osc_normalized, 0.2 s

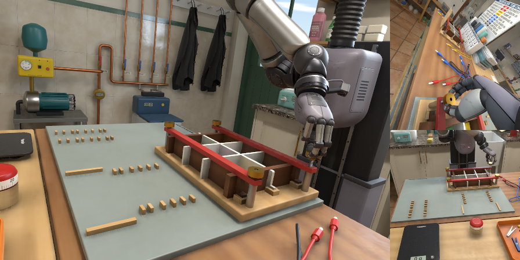R 318 148 116, 0 0 -100, 62 78 0, 18, tips 12 24 104, 20 55 105, 5 54 104, -8 36 46. Base. Camera 796 428 261, -54 -80 -25, -84 53 12

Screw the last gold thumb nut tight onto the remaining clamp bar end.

[-0.001, 0.000, -0.048, 0.000, 0.000, 0.000, 0.93, 0.000, 0.000, 0.000, 0.000, 0.000, 0.000, 0.000, 0.000, 0.000, 0.000, 0.000, 0.000, 0.000, 0.000, 0.000]
